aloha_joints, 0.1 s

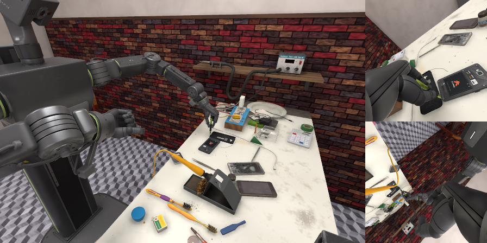R joints 82 49 -74 112 130 -43 -139, 485 -5 317, 60 76 -24, -79 54 -29, 16, tips 14 20 91, 14 59 92, 5 37 62, -8 34 56, -18 33 50. L joints 105 82 -128 90 87 -27 18, 516 486 82, 5 -12 -99, -99 -10 -4, 0, tips 16 -29 104, 14 -46 106, 5 -38 53, -8 -34 48, -17 -32 45. Torso joints 656. Camera 762 -319 558, -40 78 -48, 89 46 0
[1.832, 1.435, -2.230, 1.571, 1.521, -0.476, 0.318, 0.00, 0.016, -0.029, 0.104, 0.014, -0.046, 0.106, 0.005, -0.038, 0.053, -0.008, -0.034, 0.048, -0.017, -0.032, 0.045, 1.435, 0.861, -1.295, 1.947, 2.266, -0.742, -2.427, 0.19, 0.014, 0.020, 0.091, 0.014, 0.059, 0.092, 0.005, 0.037, 0.062, -0.008, 0.034, 0.056, -0.018, 0.033, 0.050, 0.656]

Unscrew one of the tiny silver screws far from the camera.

[1.652, 1.355, -2.055, 1.312, 2.301, -0.652, -0.758, 0.00, 0.016, -0.049, 0.096, 0.018, -0.025, 0.096, 0.005, -0.038, 0.053, -0.008, -0.034, 0.048, -0.017, -0.032, 0.045, 1.435, 0.861, -1.296, 1.946, 2.266, -0.742, -2.427, 0.19, 0.014, 0.019, 0.091, 0.015, 0.059, 0.092, 0.005, 0.036, 0.062, -0.008, 0.034, 0.055, -0.018, 0.033, 0.050, 0.656]
